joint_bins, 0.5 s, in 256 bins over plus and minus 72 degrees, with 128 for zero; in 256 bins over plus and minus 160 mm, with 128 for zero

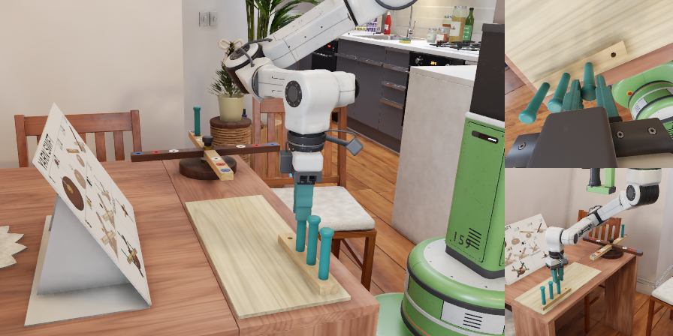R joints 31 60 -111 130 54 -95 121, 637 210 111, 0 0 -100, -32 -95 0, 22. Torso joints 466. Base. Camera 1037 975 485, -34 -88 -32, -93 36 2

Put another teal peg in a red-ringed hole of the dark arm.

129 133 134 134 136 124 130 36 128 128 128 128
